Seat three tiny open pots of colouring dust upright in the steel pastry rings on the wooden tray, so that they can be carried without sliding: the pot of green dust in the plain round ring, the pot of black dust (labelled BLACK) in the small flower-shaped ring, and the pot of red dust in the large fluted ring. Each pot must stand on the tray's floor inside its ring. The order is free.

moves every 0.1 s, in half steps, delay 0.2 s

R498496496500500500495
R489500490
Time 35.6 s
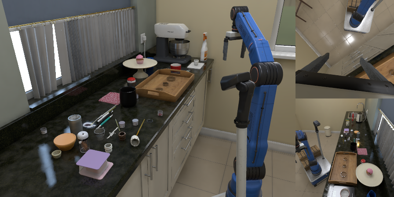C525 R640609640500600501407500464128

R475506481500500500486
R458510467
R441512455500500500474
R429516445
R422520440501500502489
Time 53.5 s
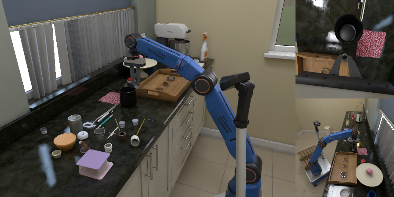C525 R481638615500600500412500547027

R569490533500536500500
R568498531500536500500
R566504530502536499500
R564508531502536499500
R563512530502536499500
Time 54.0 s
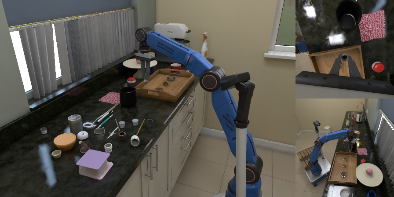C525 R498635624500600500432500573027

R563516530500536500500
R559516525500532500500
R549514523502528499500
R536508518502522499500
R525504510500514500500
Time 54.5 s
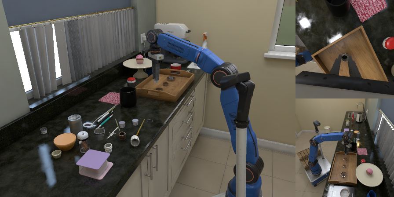C525 R514640632500600500458500591027

hold
R504498500502502499500
hold
hold
hold
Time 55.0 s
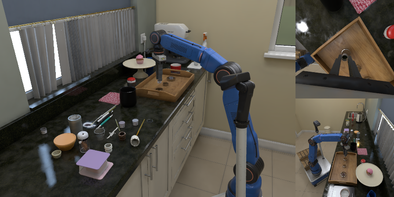C525 R517641634501600500465500594027

hold
hold
R501512502
R502528504
R503540505
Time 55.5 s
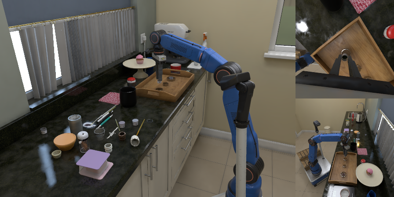C525 R517643634501600500464500593027

R501546506
R502544504
R503536501
R502526499501500502500
R500520500
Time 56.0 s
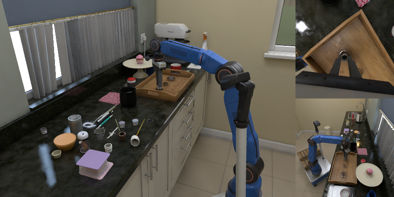C525 R517655635501600500464500593027

R501510497
R501502497
hold
hold
hold
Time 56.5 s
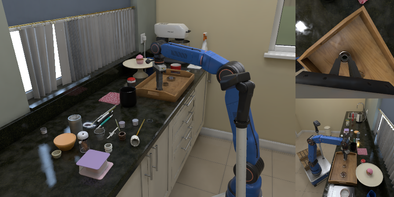C525 R517658635500600501464500593027

hold
R499500498500500500515
R499496498498498501500
R499480498
R497460495499500503517
R480444476499500507500
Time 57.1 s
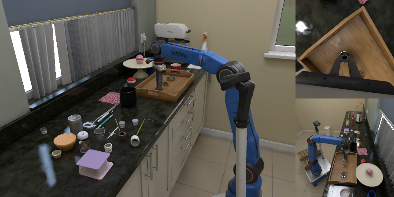C525 R517657636500600500464500593027

R459442456496500511500
R440448436494502514500
R429454426492502520503
R424456421493500521500
R424456421491500522500
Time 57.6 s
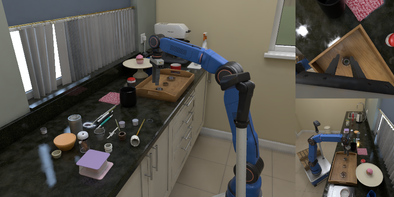C525 R506644625491599497464500593047

R424456421491500522500
R422456422491500522503
R422458420491502522500
R423460419491502522500
R423462419493500521500
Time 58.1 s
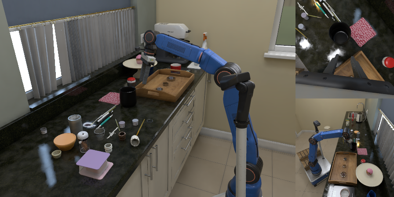C525 R485634604472595490465500594050

R423466419493500521500
R421470418492500520500
R421474418492500520503
R421480418493502519500
R423480417493502519500
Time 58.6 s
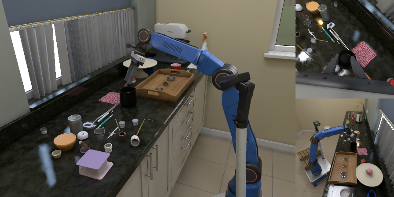C525 R463625582456588484465500594050

R421484418493500519500
R421488418493500517500
R423492417494500516500
R423494417494500516500
R423492417494502516500
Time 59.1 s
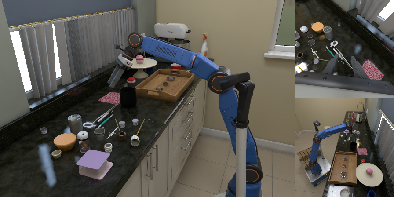C525 R441622560443580480466500594053

R422494422494502516500
R431500427495500513500
R443508437497500508500
R459512456498500505500
R475510470
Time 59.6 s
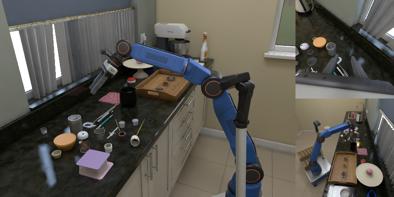C525 R421623539434572477467500594053

R490502485
hold
hold
hold
hold
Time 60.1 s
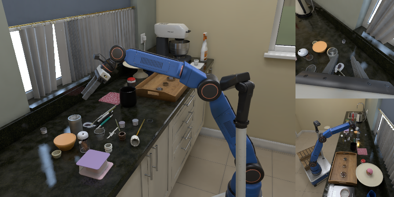C525 R416625534433571477467500594053

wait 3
R488498494499502503500
R473502484500502504500
R454508473498502505500
R440510467497502508500
R426514462496502511500
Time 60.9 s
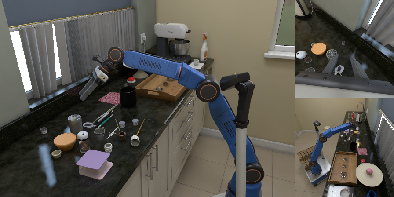C525 R410626531431569477468500595053

R419516457497502512500
R417522458497502512500
R421526460497502512500
R425536465496502511500
R432544469497502508500
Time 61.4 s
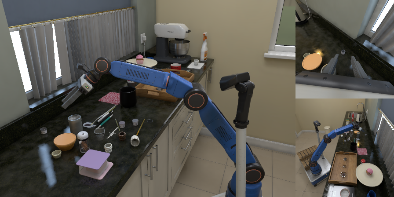C525 R388633521425561476470500595053

R443546474
R457542481
R472532489499500503500
R483520493
R492506497
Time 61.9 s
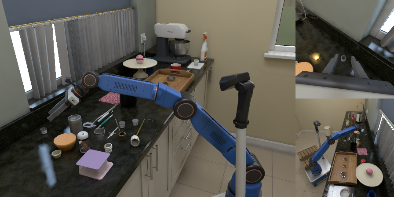C525 R373647515422558476471500596053

hold
hold
R504494498
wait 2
R494506496
R488516493
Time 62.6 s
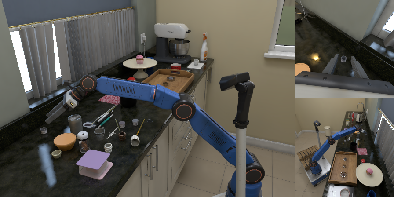C525 R372647514422558476471500596053

R483522493
R483520493
R482520491
R484518490
R485518492
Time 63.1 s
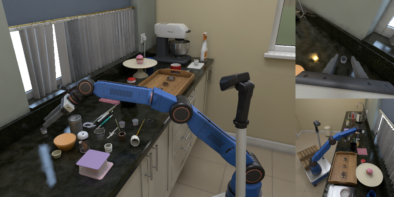C525 R367654513422558476471500596053

R488516493
R493506495
hold
hold
R504496498500500500470
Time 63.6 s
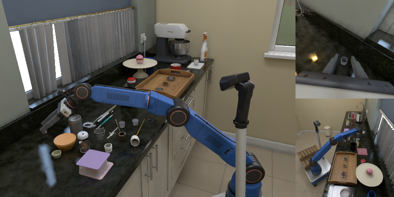C525 R364658511422558476471500596053

hold
hold
hold
hold
hold
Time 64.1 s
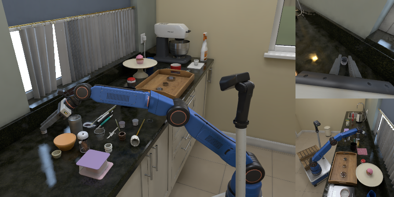C525 R364658511422558476471500596027

hold
R513478505
R525460510
R541436516
R550426520
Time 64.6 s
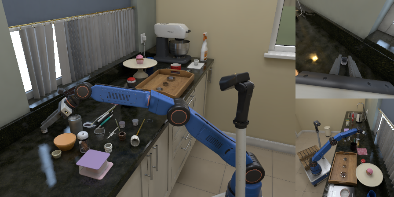C525 R366654513422558476471500596027

R559418529500502500500
R566418539
R572428552500504500500
R572442563500508500500
R574460575500510500500
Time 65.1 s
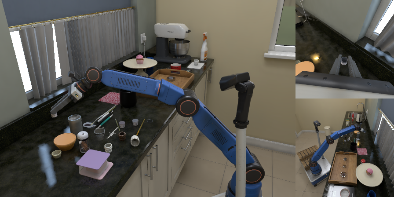C525 R382635522421558477472500596027

R575474582502512499500
R574480584502512499500
R572482585502512499500
R571484588499512498500
R572484585499514498500
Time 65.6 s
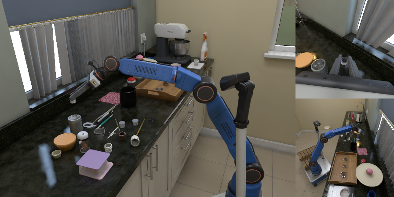C525 R401628544419557486482500598027

R572486585502514499500
R572484585502512499500
R574486584502512499500
R576488583502514499500
R579488582502514499500
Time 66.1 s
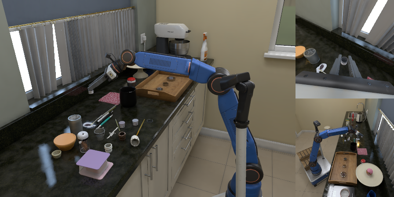C525 R421625568418557495494500600027

R580490579499512498500
R583492575499512498500
R585494575502514499500
R586496572502514499500
R588500571501512497500
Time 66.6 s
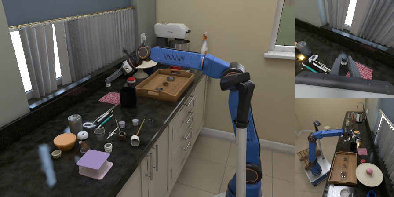C525 R442624590418557504506500600027

R588502568501512497500
R591502565500512500500
R592504562500512500500
R594506561501514497500
R595508559501514497500
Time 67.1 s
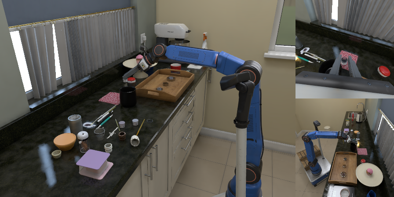C525 R467625609419557513516501599027

R596508556502512499500
R597510553502512499500
R599512552499512498500
R598514551499512498500
R596514552501512497500
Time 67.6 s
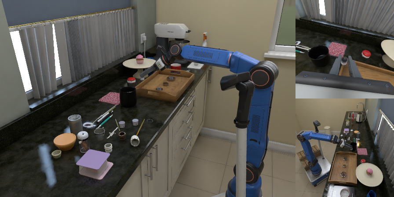C525 R493628624421557522527501596027

R596512552501512497500
R596514552502512499500
R594520552502512499500
R592526553501512497500
R589532555499510498500
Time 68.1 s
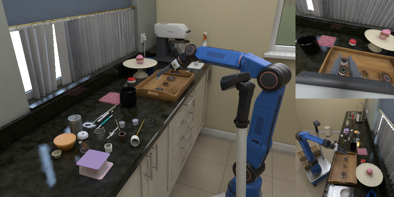C525 R520633639423557530537500593027

R585536557499510498500
R573540554501510497500
R560538547502508499500
R543530535
R526518523499504498500
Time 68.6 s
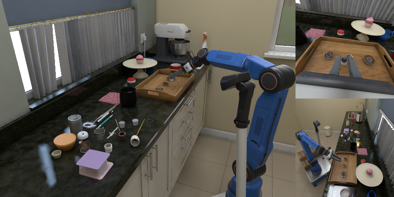C525 R541644653426557536544500590027

R511508510
hold
hold
hold
hold
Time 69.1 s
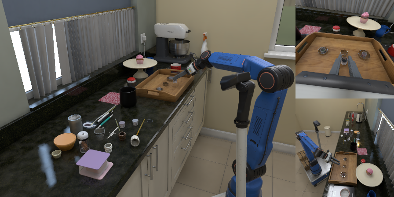C525 R545647656427558537546500589027

hold
R498498496
R496498495
hold
hold
R497496499
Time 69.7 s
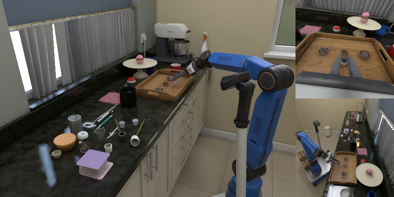C525 R544647656427558537546500589027

R481496507495500494500
R463498516489500487500
R452502521489500486500
R450502522487500486500
R454502520487500486500
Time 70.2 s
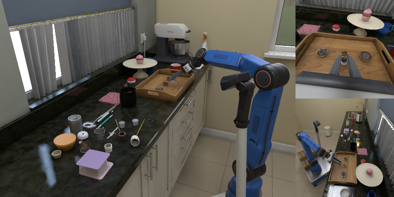C525 R538648659432565533546503589027

R459504517489500487500
R469504513492500493500
R479506508494500496500
R490506503
R496506500
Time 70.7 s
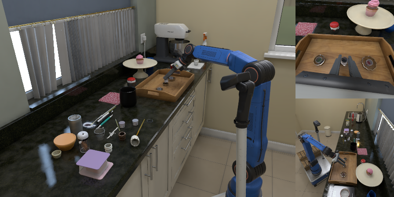C525 R528650664439574526546507588027

R496504502
R494500505501500497500
R490498507
R489498505500500500500
R496502502
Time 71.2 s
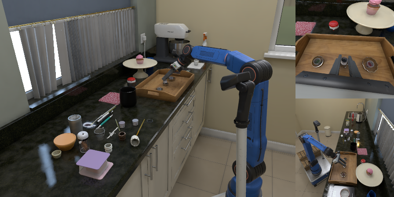C525 R526652666440575526546506588026

R501506497502500504500
R502508495510500511500
R504510494518498518500
R505510491521498521500
R505514493518500520500
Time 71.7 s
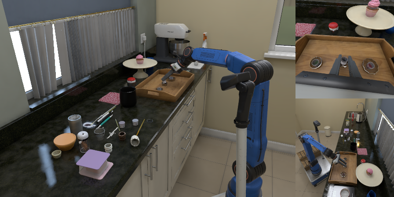C525 R526653666433567531545504589027

R504518494510502511500
R502520495503500501500
hold
hold
hold
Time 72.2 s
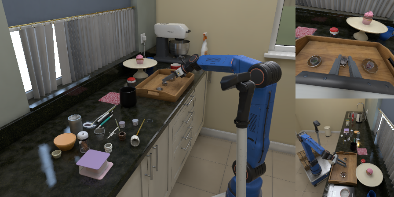C525 R527653665426556538546500589028

hold
R498500496
R498484496
R501466497
R508458494
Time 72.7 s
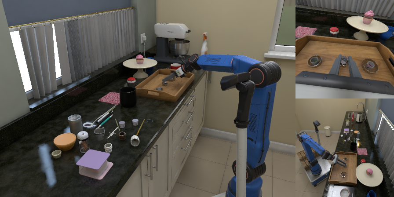C525 R527652665427558537546500589025

R526470485
R546488476
R553502472
R550512474
R535518481
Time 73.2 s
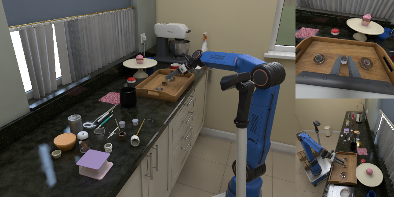C525 R536648661427558537545500589025

R521520488
R510512493
R503502496
hold
hold
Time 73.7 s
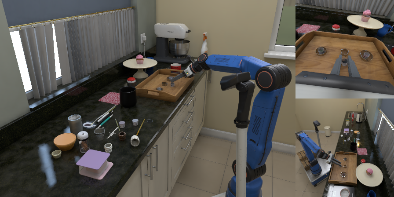C525 R541652658427558537546500589023

hold
hold
R499496498497500495500
R499498498495498489505
R499498498491498482500
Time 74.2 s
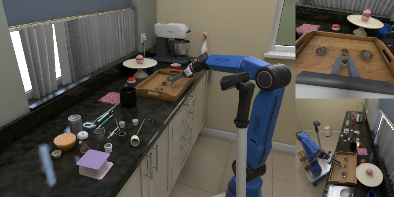C525 R541652658429560536545500589023

R501498497489498477509
R501498497486498471500
R500498500485498469504
R500498500485498469500
R502498499487498469504
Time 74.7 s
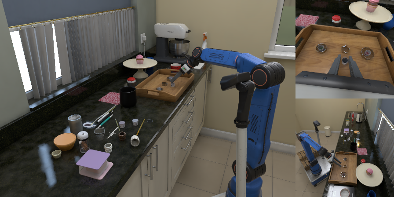C525 R541652658443577528544500590036

R501496497486498467500
R504494498484498468504
R504496498484498468500
R504496498485498469504
R501494497485498469500
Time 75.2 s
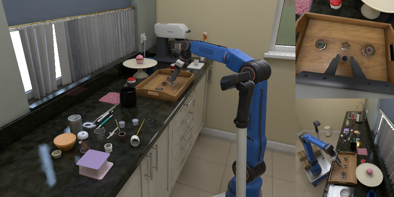C525 R542652658469594515542500591044

R502494499485498469503
R501494497488498470500
R501494497490498474500
R503494496491498482500
R501496497495498489500
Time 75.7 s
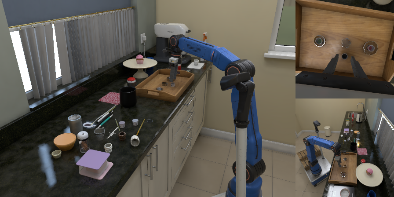C525 R542652658495600503541499591051

R502496499497500495500
hold
R501496497
hold
R501498497
